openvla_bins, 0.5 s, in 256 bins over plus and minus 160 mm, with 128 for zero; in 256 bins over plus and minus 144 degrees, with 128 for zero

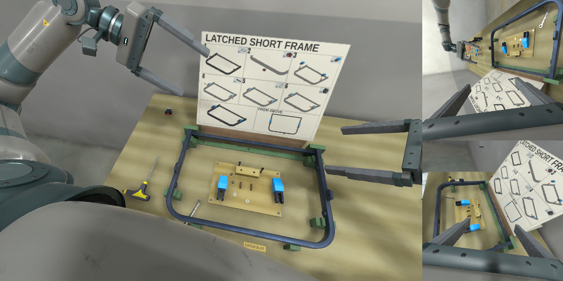R 332 22 448, -54 2 84, 58 -71 39, 128. L -53 -170 443, 83 40 38, -54 47 70, 128. Base. Head 21 56. Camera 623, 0 -56 -83

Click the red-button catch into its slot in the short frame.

128 128 128 128 128 128 255 119 131 143 141 127 139 255 128 128 128 128 128
